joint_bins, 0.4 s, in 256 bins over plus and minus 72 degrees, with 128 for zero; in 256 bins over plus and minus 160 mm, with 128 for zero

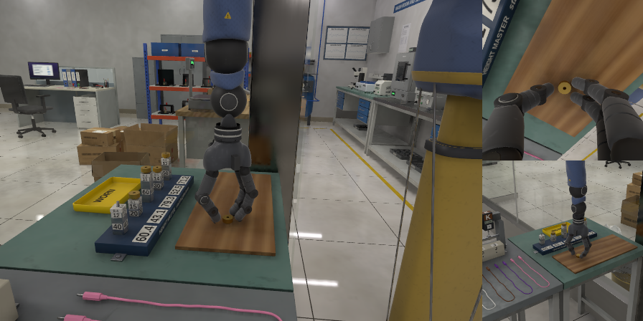R joints -3 110 -98 114 11 -4 -24, -4 -786 39, 0 0 -100, -35 94 0, 31, tips 0 -27 176, 15 26 178, -15 26 178. Torso joints 903. Base. Camera 629 -837 373, -94 12 -31, 12 99 3

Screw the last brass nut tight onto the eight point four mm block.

128 127 128 127 128 127 128 33 128 132 128 128 122 128 128 123 128 128 128 128 128
